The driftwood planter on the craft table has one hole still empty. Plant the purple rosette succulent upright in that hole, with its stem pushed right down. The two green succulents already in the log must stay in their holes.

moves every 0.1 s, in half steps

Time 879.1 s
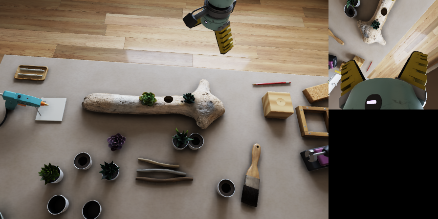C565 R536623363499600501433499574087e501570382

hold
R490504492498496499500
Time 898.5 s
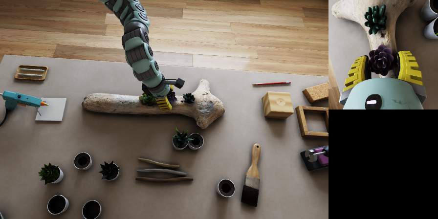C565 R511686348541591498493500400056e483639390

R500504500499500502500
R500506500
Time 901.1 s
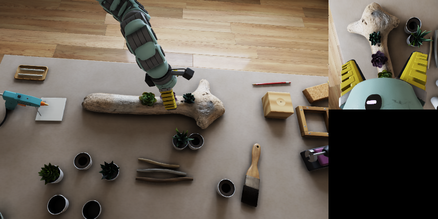C565 R515664342540592497493500400087e484627382

hold
R501496498501500498500
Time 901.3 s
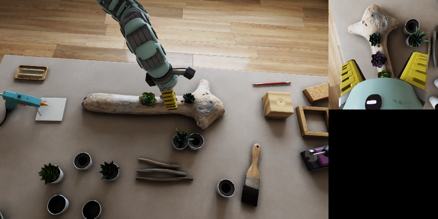C565 R515663342540592497493500400087e483625381

hold
hold
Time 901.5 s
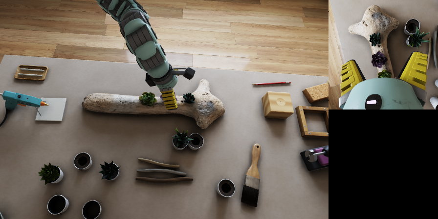C565 R515663342541591498493500400087e483625380

hold
hold
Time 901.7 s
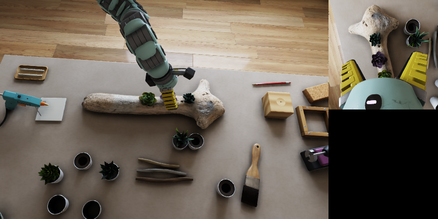C565 R515663342541591498493500400087e483625380

hold
hold
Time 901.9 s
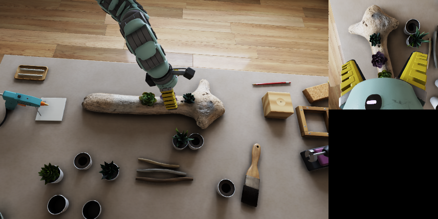C565 R515663342541591498493500400087e483625381

hold
hold
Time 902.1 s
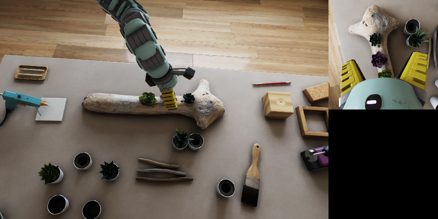C565 R515663342541591498493500400087e483625381

done
